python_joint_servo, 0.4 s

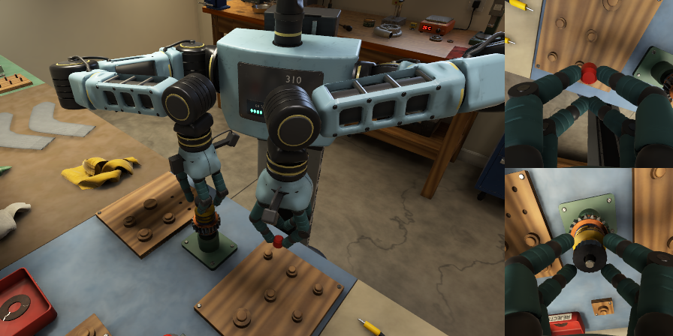R joints 95 37 -83 119 -81 97 -154, 371 -83 1015, 0 0 -100, 54 84 0, 27, tips 18 -22 131, 19 22 131, -19 21 131, -19 -21 131. L joints 124 33 -112 107 -63 81 -25, 427 95 1042, 0 0 -100, -2 -100 0, 12, tips 19 14 130, 19 -14 131, -19 -5 130, -19 5 130. Torso joints 682. Base. Camera 794 169 1467, -75 -26 -61, -32 95 0
right.servo_j([1.662, 0.647, -1.443, 2.085, -1.417, 1.690, -2.691])
right.gripper.move(0.027)
right.move_thumb(0.018, -0.022, 0.131)
right.move_index(0.019, 0.022, 0.131)
right.move_middle(-0.019, 0.021, 0.131)
right.move_ring(-0.019, -0.021, 0.131)
left.servo_j([2.166, 0.572, -1.949, 1.861, -1.104, 1.410, -0.435])
left.gripper.move(0.012)
left.move_thumb(0.019, 0.014, 0.130)
left.move_index(0.019, -0.014, 0.131)
left.move_middle(-0.019, -0.005, 0.130)
left.move_ring(-0.019, 0.005, 0.130)
torso.move(0.682)
base.move(0.000, 0.000, 0.000)

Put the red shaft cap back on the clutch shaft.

right.servo_j([1.663, 0.645, -1.446, 2.084, -1.417, 1.688, -2.634])
right.gripper.move(0.014)
right.move_thumb(0.018, -0.013, 0.131)
right.move_index(0.019, 0.015, 0.131)
right.move_middle(-0.019, 0.013, 0.131)
right.move_ring(-0.019, -0.014, 0.131)
left.gripper.move(0.000)
left.move_thumb(0.019, 0.002, 0.125)
left.move_index(0.019, 0.005, 0.122)
left.move_middle(-0.019, 0.011, 0.121)
left.move_ring(-0.019, -0.011, 0.121)
